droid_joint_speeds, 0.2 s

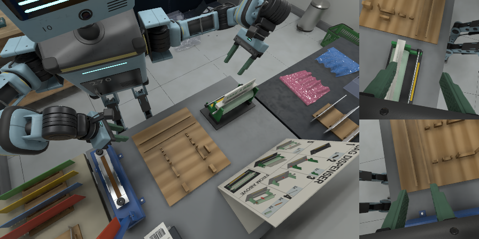R joints 125 31 -83 108 -66 71 -26, 428 -7 214, -10 49 -86, 98 21 1, 36. L joints 120 97 -62 103 -53 108 -57, 329 479 282, 10 -49 -87, -98 -22 1, 70. Torso joints 414. Base. Camera 736 94 758, -46 18 -87, 35 94 0

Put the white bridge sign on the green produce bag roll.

done
